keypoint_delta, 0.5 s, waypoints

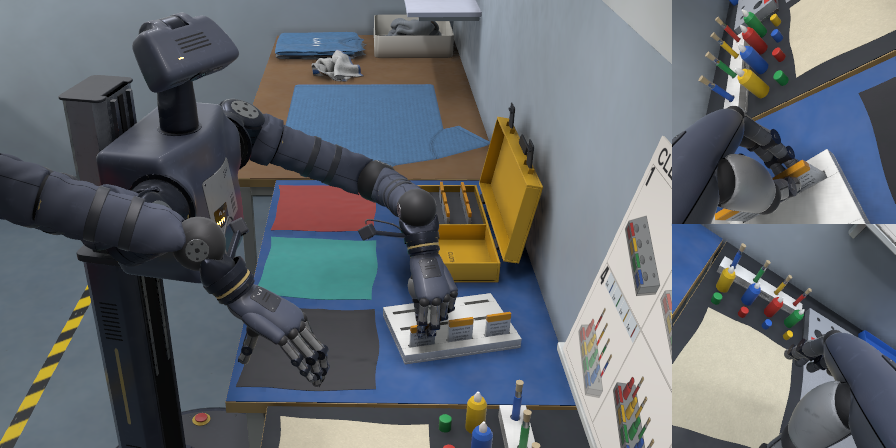R -88 735 924, 0 100 0, 97 0 -25, 96, tips 15 -12 123, 21 106 124, 4 106 125, -13 107 122, -28 104 102. L 150 884 1209, 0 100 -1, -23 1 97, 2, tips 15 -38 125, 23 -55 126, 6 -56 126, -10 -40 61, -21 -39 55. Base. Camera 946, -1 48 88, 100 1 0

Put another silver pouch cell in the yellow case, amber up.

R500500500 L500484500502500496500500504t501485495i499507497m499507497r500498495l500499496 B500500500
